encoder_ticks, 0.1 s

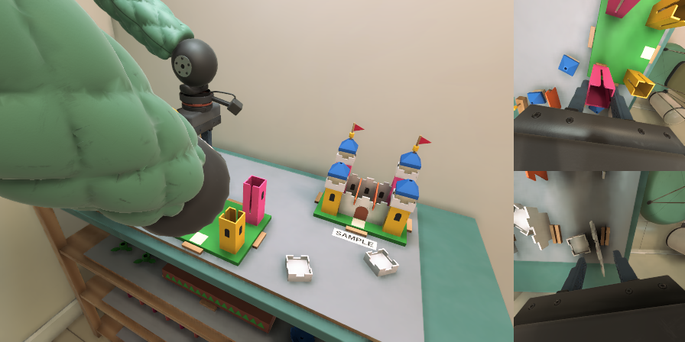R joints 41 0 -72 85 -141 98 147, 614 260 101, 0 0 -100, -96 -28 0, 50. L joints 89 16 -125 97 84 -55 -5, 696 -40 146, 0 0 -100, -100 -2 0, 38. Torso joints 907. Base. Camera 258 -398 441, 78 37 -51, 46 -89 5
2516,2052,1230,3018,442,3158,3715,50,3064,2226,627,3148,3002,1417,1988,38,907,0,0,2048

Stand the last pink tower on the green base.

2516,2053,1230,3018,442,3157,3715,50,3058,2226,626,3143,2998,1419,1990,37,908,0,0,2048
